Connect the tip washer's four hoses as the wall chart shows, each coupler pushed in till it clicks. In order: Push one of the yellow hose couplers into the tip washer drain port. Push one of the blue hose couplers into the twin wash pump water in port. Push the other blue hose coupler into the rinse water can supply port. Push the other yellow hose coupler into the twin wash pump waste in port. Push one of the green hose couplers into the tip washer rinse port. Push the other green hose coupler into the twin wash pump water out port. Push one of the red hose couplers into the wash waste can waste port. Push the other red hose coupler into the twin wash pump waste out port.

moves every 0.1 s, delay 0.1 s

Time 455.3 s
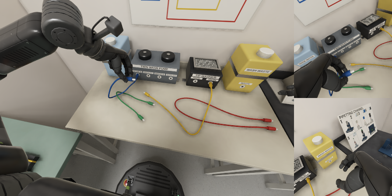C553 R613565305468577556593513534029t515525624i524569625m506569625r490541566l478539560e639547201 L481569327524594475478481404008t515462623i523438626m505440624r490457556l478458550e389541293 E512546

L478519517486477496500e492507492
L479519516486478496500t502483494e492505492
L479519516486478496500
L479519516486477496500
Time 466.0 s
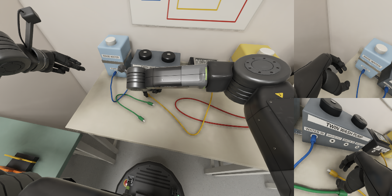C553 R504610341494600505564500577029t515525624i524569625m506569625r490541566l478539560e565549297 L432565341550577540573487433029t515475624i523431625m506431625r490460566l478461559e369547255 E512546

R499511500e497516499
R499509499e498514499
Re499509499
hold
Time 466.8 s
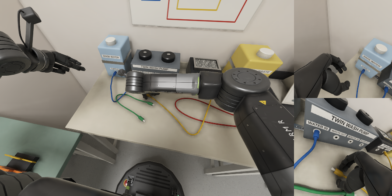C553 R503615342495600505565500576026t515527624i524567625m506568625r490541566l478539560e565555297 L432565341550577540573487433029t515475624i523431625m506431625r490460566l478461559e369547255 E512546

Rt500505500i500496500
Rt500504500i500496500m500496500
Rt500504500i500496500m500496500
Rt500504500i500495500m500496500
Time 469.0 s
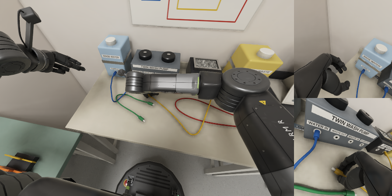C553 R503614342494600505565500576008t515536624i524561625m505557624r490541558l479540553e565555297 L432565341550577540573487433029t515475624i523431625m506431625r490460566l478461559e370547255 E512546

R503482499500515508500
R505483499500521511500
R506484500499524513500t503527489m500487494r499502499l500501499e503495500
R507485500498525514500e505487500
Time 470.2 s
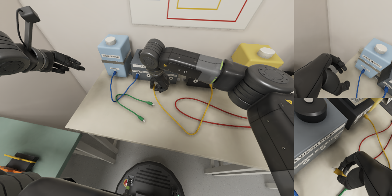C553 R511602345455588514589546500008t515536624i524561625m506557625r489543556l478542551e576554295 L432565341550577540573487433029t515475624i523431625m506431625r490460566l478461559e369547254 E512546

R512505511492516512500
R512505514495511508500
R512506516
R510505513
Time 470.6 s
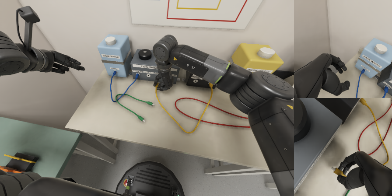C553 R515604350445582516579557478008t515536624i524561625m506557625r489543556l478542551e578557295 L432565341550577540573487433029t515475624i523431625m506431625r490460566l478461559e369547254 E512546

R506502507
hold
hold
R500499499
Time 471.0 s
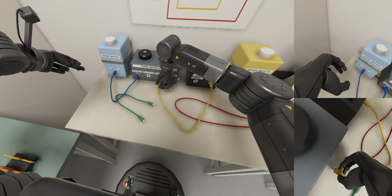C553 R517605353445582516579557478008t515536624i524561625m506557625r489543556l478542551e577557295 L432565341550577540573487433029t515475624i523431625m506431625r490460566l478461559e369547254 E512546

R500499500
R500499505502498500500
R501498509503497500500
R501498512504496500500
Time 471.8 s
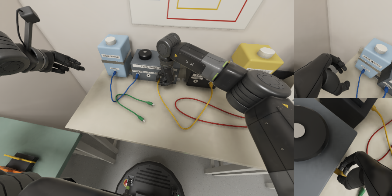C553 R517605359445582517580558484008t515536624i524561625m506557625r489543556l478542551e575556296 L432565341550577540573487433029t515475624i523431625m506431625r490460566l478461559e369547254 E512546

R502499506
R501499505
R502498505
R501498505
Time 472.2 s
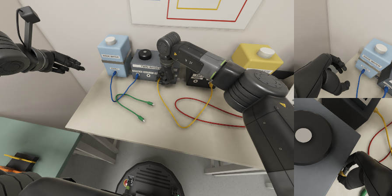C553 R518605361445582517580558484008t515536624i524561625m506557625r489543556l478542551e573555296 L432565341550577540573487433029t515475624i523431625m506431625r490460566l478461559e369547255 E512546

hold
R501499502
hold
hold
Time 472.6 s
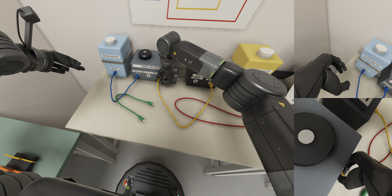C553 R518605362445582517580558484008t515536624i524561625m506557625r489543556l478542551e572555296 L432565341550577540573487433029t515475624i523431625m506431625r490460566l478461559e369547255 E512546

R501498504t504531485i497483493m499484492
R502498507t504532485
R502497509
R503497511
R503497513
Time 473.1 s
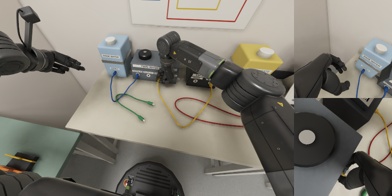C553 R518605363445582516580557483008t515536624i524561625m509557625r489543556l478542551e571555297 L432565341550576540573487433029t515475624i523431625m506431625r490460566l478461559e369547255 E512546

R504497515
R503496514
R503496516
R503496516
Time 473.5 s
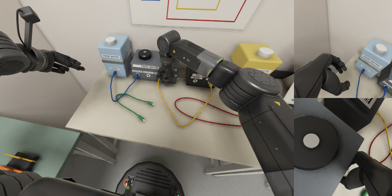C553 R518605364445582515580557483007t514537624i524561625m509557625r489543556l478542551e569555298 L432565341550576541573488433029t515475624i523431625m506431625r490460566l478461559e369547256 E512546

hold
hold
R502497508
R500498501
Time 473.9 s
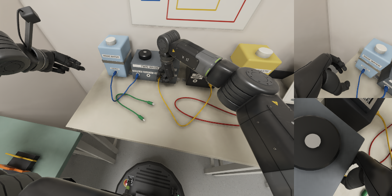C553 R518605365445582514580557483007t514537624i523561625m508558625r489543556l478542551e568555298 L432565341550576541573488433029t515475624i523431625m506431625r490460566l478461559e369547256 E512546

R499499497
R498500495
R498500495
hold
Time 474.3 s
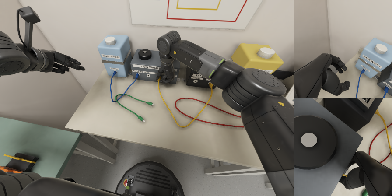C553 R518605362445582517580557483008t516537624i524561625m509557625r489543556l478542551e572555296 L432565341550577540573487433029t515475624i523431625m506431625r490460566l478461559e369547254 E512546

hold
hold
R501498498500500500500 B500500500
hold
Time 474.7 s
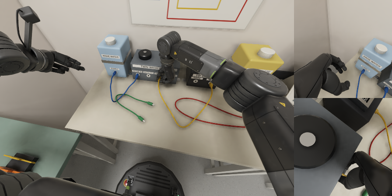C553 R518605362445582518580558484008t516536624i524561625m510557625r489543556l478542551e573555296 L432565340550577540573487433029t515475624i523431625m506431625r490460566l478461559e369547254 E512546

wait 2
Rt503530486i497483494r500500501
Rt501517493i498491497m496492496r500498503l501498502
Rt499498499i499502499m497504499r500498507l501498506
R500499498t499489500i500507500m498511500
Rt499488500i500508500m500512500l500499503
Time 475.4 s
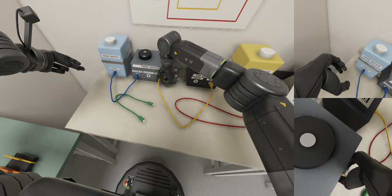C553 R518605362445582518580558484011t516535624i524563625m507560625r490541560l478540555e573555296 L432565340550577540573487433029t515475624i523431625m506431625r490460566l478461559e369547254 E512546

Rm499509501r500500502l500500502
Rt500496500m499502500r500500502
Ri499500500l501500502
R502496497t500501501i500499500m500499500r500500502
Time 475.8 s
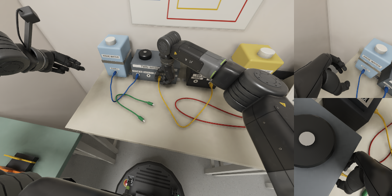C553 R518605362445582517580558484030t515524624i524569625m506569625r490541564l478540558e573555296 L432565341550577540573487433029t515475624i523431625m506431625r490460566l478461559e369547254 E512546

R505489491500499500500
R508482482502500500500r500499501l500500501
R509477470506502497500
R507475459510503495500r500499501
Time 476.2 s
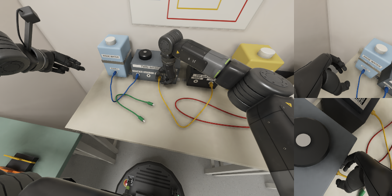C553 R520601358445582519580557484029t515525625i524568625m506569625r490541565l478539559e580553294 L432565341550577540573487433029t515475624i523431625m506431625r490460566l478461559e369547254 E512546

R503473452513504493500
R501474450513504493500e524479492
R499475452513505493500e517467493
R500477457511504494500e508463495
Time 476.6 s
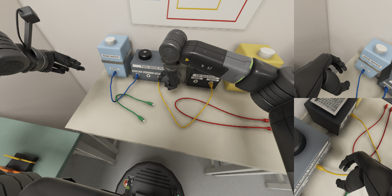C553 R521591341454581535584553489028t515525625i524568625m506569625r490540566l478539559e590546291 L432565341550577540573487433029t515475624i523431625m506431625r490460566l478461559e369547254 E512546

R499481464508503495500e504469496
R500486474505502497500e501477497
R501492486e500486498
R501497495
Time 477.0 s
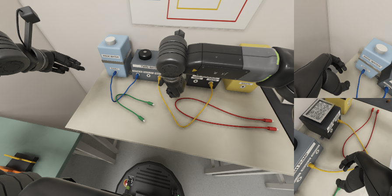C553 R521585329460579546587549492028t515525625i524568625m506569625r490540566l478539559e592536290 L432565341550577540573487433029t515475624i523431625m506431625r490460566l478461559e369547255 E512546

hold
hold
hold
hold
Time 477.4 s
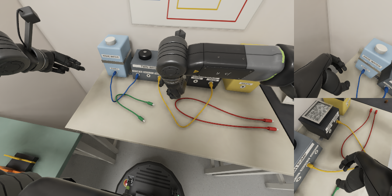C553 R521585329460580545587549491028t515525625i524568625m506569625r490540566l478539559e592536290 L432565341550577540573487433029t515475624i523431625m506431625r490460566l478461559e369547255 E512546

hold
R500499499
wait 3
B500498502
B499488508
B499474517
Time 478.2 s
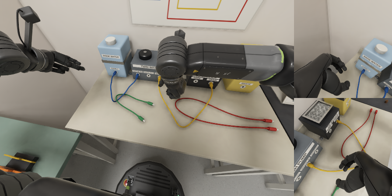C553 R522585329460580545587548491028t515525625i524568625m506569625r490540566l478539559e593536289 L433566341550576540573487433029t515475624i523431625m506431625r490460566l478461559e371547254 E512546

B498459527
B498447534
B498441538
R500499499 B498440539
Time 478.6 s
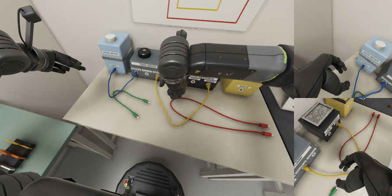C553 R522585329460579546587549491028t515525625i524568625m506569625r490540566l478539559e593536290 L433565341550577540573488433029t515475624i523431625m506431625r490460566l478461559e370546256 E512546

B498444538
B499453532
B499465524
B499480513
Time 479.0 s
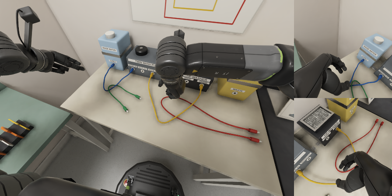C553 R520585329460579546587549491028t515525625i524568625m506569625r490540566l478539559e590536291 L432565341550577540573488433029t515475624i523431625m506431625r490460566l478461559e368547255 E512546

hold
hold
hold
hold
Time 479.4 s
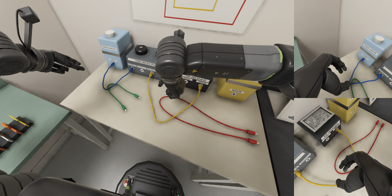C553 R521585329460580545587548491028t515525625i524568625m506569625r490540566l478539559e592536290 L432565341550576540573487433029t515475624i523431625m506431625r490460566l478461559e370547254 E512546

hold
hold
hold
hold
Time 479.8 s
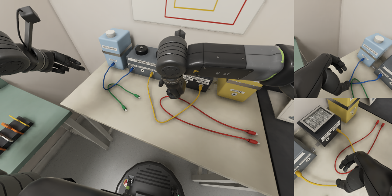C553 R521585329460580545587549491028t515525625i524568625m506569625r490540566l478539559e591536290 L432565341550577540573487433029t515475624i523431625m506431625r490460566l478461559e369547255 E512546

hold
hold
hold
R513496496501499499500 L506502497501505504500
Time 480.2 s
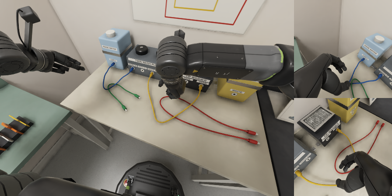C553 R521585329460580545587549491028t515525625i524568625m506569625r490540566l478539559e592536290 L432565341550577540573487433029t515475624i523431625m506431625r490460566l478461559e369547254 E512546

R526494492503497498500 L510507496503511509500
R542490488504495496500 L516513494504518514500
R551489485505494495500 L519516493505522516500
R558487484506494494500 L522519492505526517500
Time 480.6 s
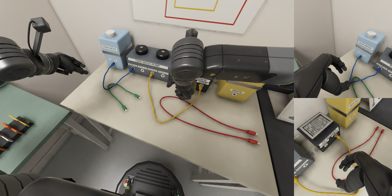C553 R534582325461579547589545498028t515525625i524568625m506569625r490540566l478539559e604534283 L437570339545582534559501419029t515475624i523431625m506431625r490460566l478461559e369547254 E512546

R561486483506493493500 L523520492504528518500
R562486483506493493500 L523521492504529518500
R563486483506493493500 L523521492503530517500
R563486483506493493500 L524521492502531515500
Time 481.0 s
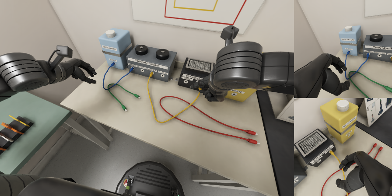C553 R558577320463578550592537511028t515525625i524568625m506569625r490540566l478539559e623534264 L445579336536591523522515404029t515475624i523431625m506431625r490460566l478461559e369547255 E512546

R562486482506493493500e540506432 L524521492501532514500
R563486483506493493500e535508426 L524522492500533513500
R563486483506493493500e528513423 L523521492500532512500
R563486483506493492500e520516423 L523522492499532511500
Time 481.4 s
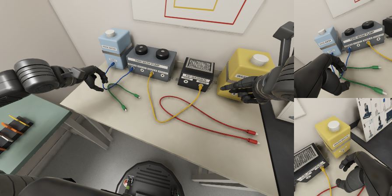C553 R582571313465577553594527522028t515525625i524568625m506569625r490540566l478539559e637537237 L454587333526596509478515404029t515475624i523431625m506431625r490460566l478461559e370548260 E512546

R563486483506493492500 L522523493498533510500
R559487484506494493500 L522523494497534509500
R555488485505494494500 L521523494496534508500
R546490488504496495500 L519520495496530506500
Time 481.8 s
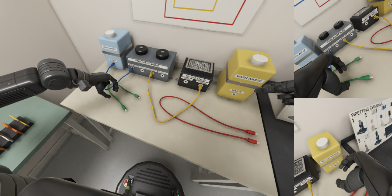C553 R605567308467576556593516532028t515525625i524568625m506569625r490540566l478539559e640545210 L462597330515599496437507423029t515475624i523431625m506431625r490460566l478461559e373549270 E512546

R535492491502498497500 L515518495496524505500e511501524
R519495495501499498500 L512515496497516503500
R508497498 L509512497498510502500
L505507498
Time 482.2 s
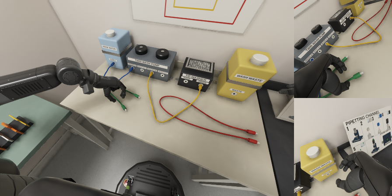C553 R614565305468576556593513535028t515525625i524568625m506569625r490540566l478539559e639547201 L466603328508599489420500440029t515475624i523431625m506431625r490460566l478461559e377549277 E512546

hold
L500500499
hold
hold
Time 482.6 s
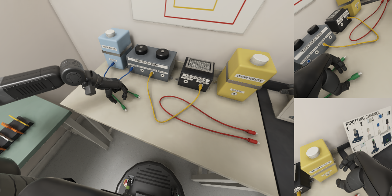C553 R614565305469576556593513535028t515525625i524568625m506569625r490540566l478539559e639547201 L467604327508599489419500441029t515475624i523431625m506431625r490460566l478461559e377550278 E512546

hold
hold
R499500500 L499500501
hold
R499500501 L499500501
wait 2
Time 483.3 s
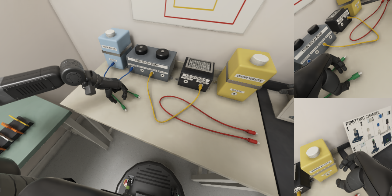C553 R614565305469576556593513535028t515525625i524568625m506569625r490540566l478539559e639547201 L467604328508599489419500441029t515475624i523431625m506431625r490460566l478461559e377550278 E512546

hold
L501504497501500501500
L503510494503500502500
L505515492504500502500
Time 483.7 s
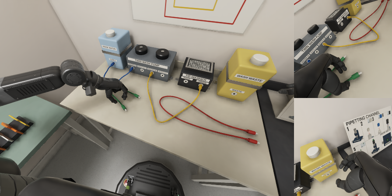C553 R614565305469576556593513535028t515525625i524568625m506569625r490540566l478539559e639547201 L467606327507599490419500441029t515475624i523431625m506431625r490460566l478461559e377550278 E512546

L505517494504500502500
L503517495503500502500
L501516497
L501513498
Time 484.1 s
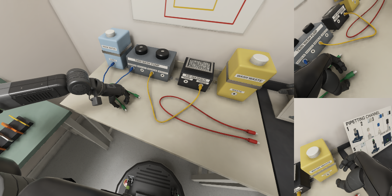C553 R614565305469576556593513535028t515525625i524568625m506569625r490540566l478539559e639547201 L469612325504600494419500441029t515475624i523431625m506431625r490460566l478461559e378552279 E512546

L501509499
hold
L499503499
hold
Lt500496500i500504500m500503501
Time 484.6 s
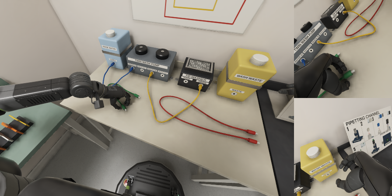C553 R614565306469576557593513535028t515525625i524568625m506569625r490540566l478539559e639547201 L469614325505600495419501441028t515475624i523431625m506432624r490460566l478461559e378553279 E512546

hold
Li500504500m500504501
Lt500496500i500504500m500504500
Lt500496500i500504500m500504500
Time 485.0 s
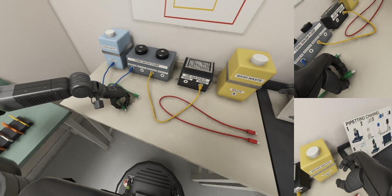C553 R614565305469576556593513535028t515525625i524568625m506569625r490540566l478539559e639547201 L469614325505600495419501441021t515471624i523436625m506435625r490460566l478461559e378553279 E512546

Li500504500m500504500
Lt500496500i500504500m500504501
Lt500496500i500505500m500504501
Lt500495500i500505500m500504501
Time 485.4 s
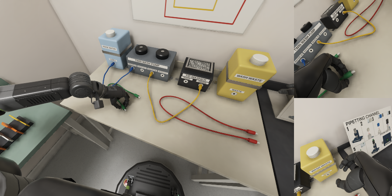C553 R614565305469576557593513535028t515525625i524568625m506569625r490540566l478539559e639547201 L469614325505600495419501441014t515469625i524441626m506440625r490460566l478461559e378553279 E512546

Lt500499500i500499500m500504500
Li500499499m500505500
Lm500505500
Lt501493498i500504499m500501499
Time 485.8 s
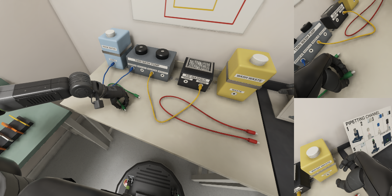C553 R614565305469576557593513535028t515525625i524568625m506569625r490540566l478539559e639547201 L469614325505600495419501441012t515469625i524440625m506445625r490460566l478461559e378552279 E512546

Lt502482495i499509498m500505497r500499498l501500499
Lt503472490i498513496m499509495r500500497l501500497
Lt503470488i497514495m499511494
Lm499512494r500500497
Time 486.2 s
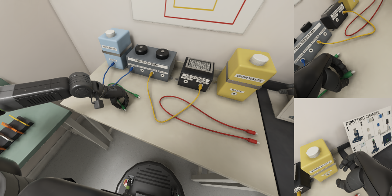C553 R614565305469576557593513535028t515525625i524568625m506569625r490540566l478539559e639547201 L469614325504600494419500441008t515466624i524442625m505445625r490460563l479460557e378553279 E512546

Li497515494r500500497l501500498
Ll501499498
Lt504471488r500500497l500500498
Ll500500498
L499502501
L499497501r500499498l500499498
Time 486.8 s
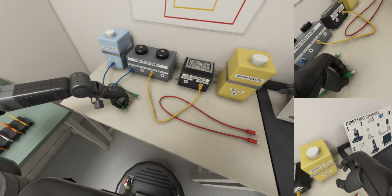C553 R614565305469576557593513535028t515525625i524568625m506569625r490540566l478539559e639547201 L469614325504600494419500441008t515466624i525442625m505445624r490460559l479460554e378553279 E512546

L499491501
L500483500
L500479500r500499498l500499499
L500484500
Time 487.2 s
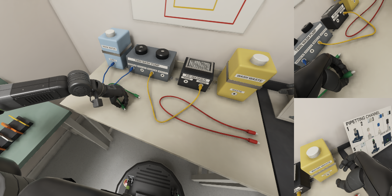C553 R614565305469576556593513535028t515525625i524568625m506569625r490540566l478539559e639547201 L469610325504600494419500441008t515466624i525442625m505445625r490459558l479459552e378551278 E512546

hold
Lr499498499
hold
hold
L499487500
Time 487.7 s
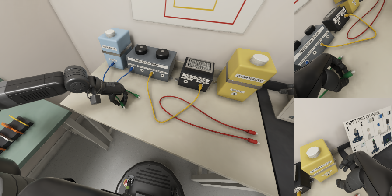C553 R614565305469576556593513535028t515525625i524568625m506569625r490540566l478539559e639547201 L469607325504600494419500441008t515466624i525442625m505445625r490457556l478458551e378551278 E512546

L496474501500498500500
L488461503499492499500
L478455505498486498500
L471449506498482498500
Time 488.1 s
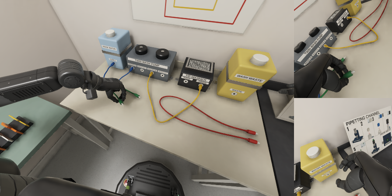C553 R614565305469576556593513535028t515525625i524568625m506569625r490540566l478539559e639547201 L466597326506600494423500436008t515466624i525442625m505445625r490457556l478458551e375548274 E512546

L467447507498480498500
L467446508498480498500
L467446509498479498500
L469445508498479498500
